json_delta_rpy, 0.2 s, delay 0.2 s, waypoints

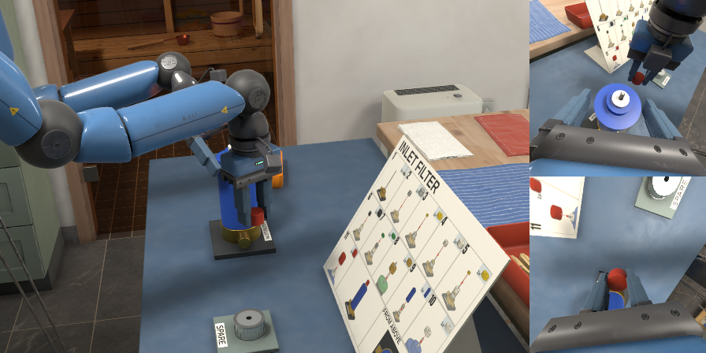R 553 19 118, 0 0 -100, -85 -53 0, 32. L 527 138 174, 50 -61 -62, -78 -63 0, 91. Base. Camera 527 -1035 695, 4 90 -43, 100 -7 -5

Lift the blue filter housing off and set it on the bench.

{"right": {"position": {"x": -0.4, "y": -30.7, "z": -94.6}, "rotation": {"roll": 0.0, "pitch": -0.2, "yaw": -20.1}, "grip": 0.26}, "left": {"position": {"x": 0.1, "y": -0.1, "z": -0.2}, "rotation": {"roll": -0.1, "pitch": -0.2, "yaw": 0.1}, "grip": 0.71}, "base": {"forward": 0.1, "left": 0.2, "turn_left": 0.0}}
